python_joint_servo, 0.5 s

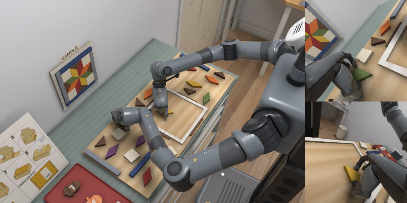R joints 58 25 -59 77 96 -77 -68, 521 43 36, -3 -2 -100, -52 86 0, 18, tips 17 23 108, 26 68 110, 6 45 64, -14 42 56. L joints 43 55 -57 91 55 -43 19, 655 201 27, 0 0 -100, -88 47 0, 27, tips 18 -16 107, 27 -76 109, 6 -44 75, -13 -41 67. Torso joints 675. Camera 133 831 1181, 31 -55 -77, -86 -50 1
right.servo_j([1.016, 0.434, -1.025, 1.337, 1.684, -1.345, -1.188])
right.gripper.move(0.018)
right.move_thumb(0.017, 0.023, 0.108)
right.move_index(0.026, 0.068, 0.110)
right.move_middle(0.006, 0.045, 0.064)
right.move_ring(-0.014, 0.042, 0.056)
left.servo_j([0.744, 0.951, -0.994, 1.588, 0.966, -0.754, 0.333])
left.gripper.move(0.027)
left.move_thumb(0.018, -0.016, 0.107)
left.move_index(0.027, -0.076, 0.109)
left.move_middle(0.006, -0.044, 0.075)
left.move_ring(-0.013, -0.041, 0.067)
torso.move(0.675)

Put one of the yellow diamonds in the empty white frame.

right.gripper.move(0.022)
right.move_thumb(0.017, 0.020, 0.108)
right.move_index(0.026, 0.073, 0.110)
right.move_middle(0.006, 0.044, 0.068)
right.move_ring(-0.014, 0.041, 0.059)
left.gripper.move(0.017)
left.move_thumb(0.018, -0.022, 0.108)
left.move_index(0.026, -0.067, 0.109)
left.move_ring(-0.013, -0.041, 0.066)
